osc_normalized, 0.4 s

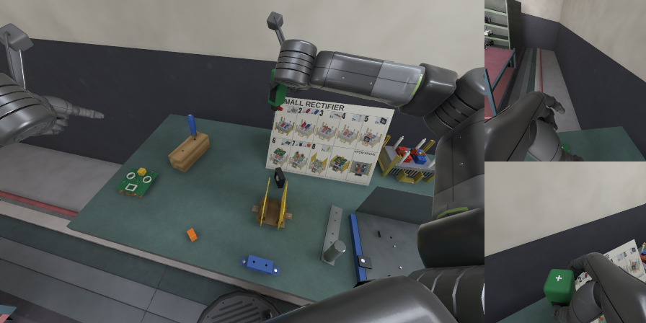R 579 -284 372, 69 16 -70, 29 -96 6, 37, tips 15 18 125, 24 70 125, 7 71 125, -10 43 56, -22 42 51. L 541 250 381, 69 -33 -65, -42 -91 1, 54, tips 15 1 125, 15 -92 126, 6 -43 72, -10 -40 64, -21 -39 58. Base. Head -16 47. Camera 59 -16 632, 66 -19 -73, -27 -96 0

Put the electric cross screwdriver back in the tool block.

[0.179, 0.533, -0.124, -0.018, 0.003, 0.177, 0.55, 0.000, 0.000, 0.000, 0.000, 0.000, 0.000, 0.000, 0.000, 0.000, 0.000, 0.000, 0.000, 0.000, 0.000, 0.000, 0.000, 0.000, 0.000, 0.000, 0.000, 0.000, -0.12, 0.000, 0.000, 0.000, 0.000, 0.000, 0.000, 0.000, 0.000, 0.000, 0.000, 0.000, 0.000, 0.000, 0.000, 0.000, 0.000, 0.000, 0.000, 0.000, 0.000]
